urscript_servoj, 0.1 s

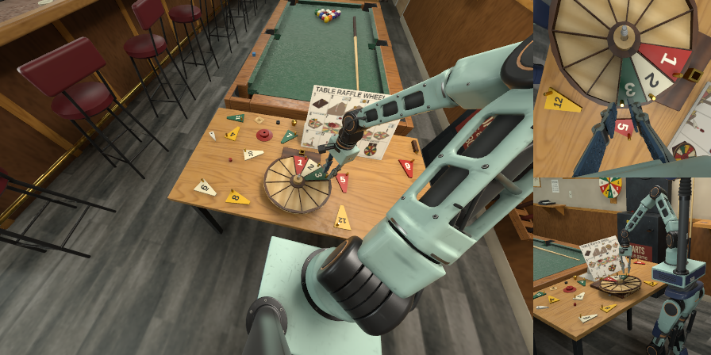R joints 34 43 39 117 135 -37 -93, 456 -12 103, -1 1 -100, 78 63 0, 26. Torso joints 429. Base. Camera -14 151 750, 50 12 -86, 24 -97 0
servoj([0.5979, 0.7481, 0.6859, 2.0431, 2.3593, -0.6422, -1.6278])
rq_move(207)
set_torso([0.429])
set_base([0.000, 0.000, 0.0000])

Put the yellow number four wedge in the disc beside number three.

servoj([0.6463, 0.6859, 0.7491, 2.0418, 2.4333, -0.7054, -1.6863])
